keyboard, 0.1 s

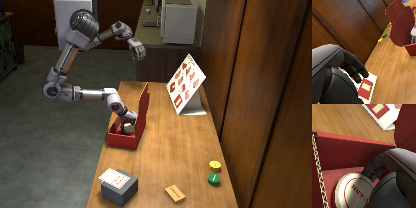R -100 963 1442, 0 100 0, 83 0 55, 78, tips 15 -3 124, 25 91 125, 5 90 125, -12 43 56, -28 40 51. L -94 713 1896, 21 94 -27, -58 34 74, 52, tips 15 -13 124, 24 -81 125, 5 -80 126, -14 -81 121, -35 -81 109. Base. Camera 1763, 2 49 87, 100 -5 0

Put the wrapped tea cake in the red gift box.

R> x1 thumb 0 -4 -1 index 0 3 0 middle 0 2 0
